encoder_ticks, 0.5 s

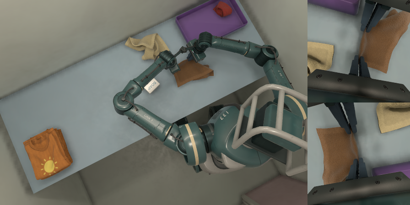R joints 70 10 -78 78 76 -84 -38, 477 44 845, -4 21 -98, 98 22 1, 4. L joints 86 46 -101 104 90 -61 -21, 457 137 844, 5 -30 -95, -98 -21 1, 5. Torso joints 359. Base. Camera 129 351 2061, 13 -4 -99, -25 -97 0
2846,2162,1164,2934,2916,1093,1617,4,3021,2570,897,3230,3077,1358,1804,5,359,0,0,2048

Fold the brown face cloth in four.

2849,2150,1167,2903,2917,1097,1602,32,3031,2561,886,3202,3096,1364,1780,26,360,0,0,2048
